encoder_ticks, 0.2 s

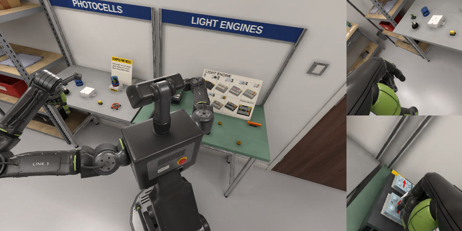R joints 87 34 -102 82 36 -82 102, 640 -275 68, 21 -18 -96, 71 -65 28, 0, tips 21 44 80, 17 47 124, 6 44 75, -10 40 66, -23 38 60. L joints 144 73 -104 122 90 -99 62, 377 333 334, 0 0 -100, -95 -32 0, 36, tips 15 -12 124, 15 -82 125, 6 -43 74, -10 -40 66, -22 -39 59. Torso joints 415. Base. Camera -351 177 870, 61 -37 -70, -47 -88 5
3041,2440,884,2983,2457,1118,3210,0,21,44,80,17,47,124,6,44,75,-10,40,66,-23,38,60,3691,2880,870,3431,3070,919,2757,36,15,-12,124,15,-82,125,6,-43,74,-10,-40,66,-22,-39,59,415,0,0,2048

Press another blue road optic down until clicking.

3025,2435,879,2970,2456,1131,3212,0,22,44,80,17,49,125,6,43,75,-10,40,66,-23,38,60,3689,2875,869,3427,3069,921,2757,36,15,-12,124,15,-81,125,6,-44,74,-10,-40,66,-21,-39,60,415,0,0,2048
